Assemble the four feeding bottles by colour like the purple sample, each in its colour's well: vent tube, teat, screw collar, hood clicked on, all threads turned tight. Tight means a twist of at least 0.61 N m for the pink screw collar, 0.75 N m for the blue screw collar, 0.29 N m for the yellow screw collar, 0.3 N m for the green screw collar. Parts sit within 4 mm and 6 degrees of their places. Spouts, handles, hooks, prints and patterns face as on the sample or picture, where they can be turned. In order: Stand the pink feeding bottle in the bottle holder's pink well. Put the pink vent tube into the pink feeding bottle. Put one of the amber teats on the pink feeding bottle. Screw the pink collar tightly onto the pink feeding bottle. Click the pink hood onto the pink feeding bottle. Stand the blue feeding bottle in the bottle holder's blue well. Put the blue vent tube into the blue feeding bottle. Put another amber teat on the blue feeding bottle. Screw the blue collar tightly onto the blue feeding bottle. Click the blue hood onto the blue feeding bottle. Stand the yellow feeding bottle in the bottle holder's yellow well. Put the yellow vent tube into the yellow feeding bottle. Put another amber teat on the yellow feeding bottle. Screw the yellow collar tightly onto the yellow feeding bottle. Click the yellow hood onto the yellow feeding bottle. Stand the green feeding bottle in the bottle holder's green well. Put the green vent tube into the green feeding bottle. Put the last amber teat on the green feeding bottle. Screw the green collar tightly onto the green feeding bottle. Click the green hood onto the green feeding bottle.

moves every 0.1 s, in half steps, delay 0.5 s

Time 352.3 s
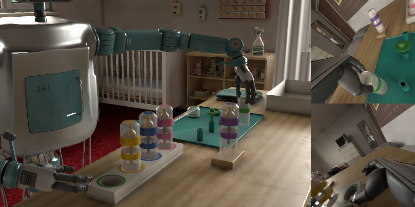C514 R449601463575526560562500422073t515503624i521591626m504590626e330571467 L588593616500600500464500593042t515484624i521427625m504427625e513535645

L498440498
L492422492
L482408480
L467410461
L453422447
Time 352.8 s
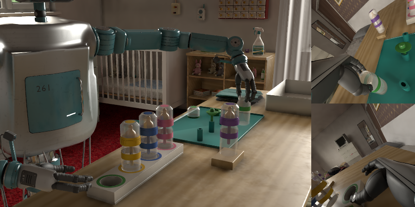C514 R449601463575526560562500422073t515503624i521591626m504590626e330571467 L588590616500600500464500593039t515481624i522428625m504427625e513534646

L443436435
L438448429
L434460424
L430468420
L428476418
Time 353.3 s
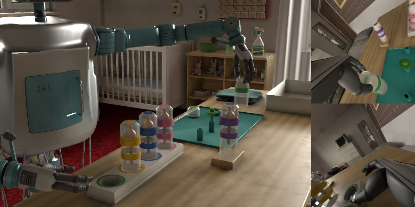C514 R449601463575526560563500422073t515503624i521591626m504590626e330571467 L583569610501600500463500593039t515481624i522428625m504427625e510531650

L428480418
L428484418
L428484418
L428484416
L430484418
